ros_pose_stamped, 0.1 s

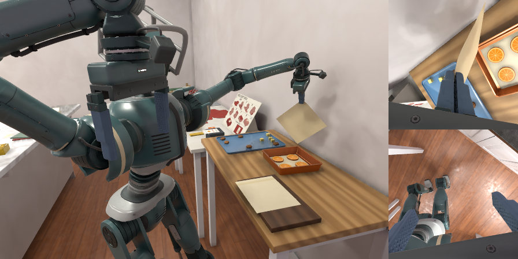R 294 -295 432, 0 0 -100, 0 -100 0, 110. L 416 659 299, 4 39 -92, -10 -92 -39, 2. Base. Camera 558 -538 563, -51 79 -33, 85 53 -5
right_pose: {position: {x: 0.2940, y: -0.2952, z: 0.4323}, orientation: {x: -1.000, y: 0.001, z: -0.001, w: 0.001}}
right_gripper: {position: 0.1100}
left_pose: {position: {x: 0.4165, y: 0.6592, z: 0.2987}, orientation: {x: -0.979, y: 0.051, z: -0.010, w: 0.199}}
left_gripper: {position: 0.0018}
base: {forward: 0.0000, left: 0.0000, turn_left: 0.000}

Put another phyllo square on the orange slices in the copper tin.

right_pose: {position: {x: 0.2940, y: -0.2948, z: 0.4324}, orientation: {x: -1.000, y: 0.001, z: 0.000, w: 0.000}}
left_pose: {position: {x: 0.4118, y: 0.6453, z: 0.2626}, orientation: {x: -0.976, y: 0.050, z: -0.011, w: 0.211}}
left_gripper: {position: 0.0034}
base: {forward: 0.0001, left: 0.0001, turn_left: 0.000}
